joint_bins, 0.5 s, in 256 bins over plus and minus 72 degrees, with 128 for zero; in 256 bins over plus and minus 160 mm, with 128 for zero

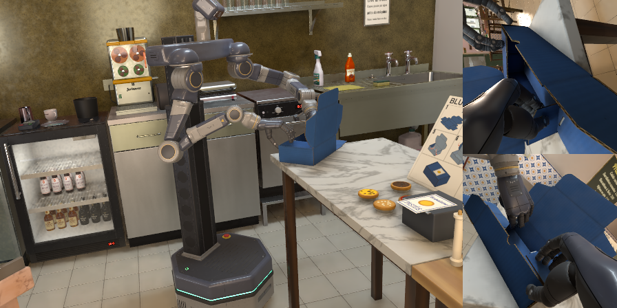R joints 101 20 -127 126 13 -49 3, 421 -53 895, 39 21 -90, 76 47 44, 43, tips 15 18 125, 21 75 126, 4 76 126, -13 71 122, -28 73 110. L joints 56 69 -103 99 72 -32 -70, 526 117 862, 68 1 -73, 12 98 13, 0, tips 17 -42 124, 21 -55 127, 4 -50 123, -11 -45 119, -27 -50 109. Torso joints 557. Base. Camera 1130 -1536 1335, -53 80 -28, 85 53 -8

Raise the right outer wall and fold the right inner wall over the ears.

91 131 182 122 169 105 95 210 128 115 128 128 142 128 128 146 127 128 144 128 128 142 126 128 128 128 128 128 128 128 0 128 128 128 128 128 128 128 128 128 128 128 128 128 128 128 128 128 128 128
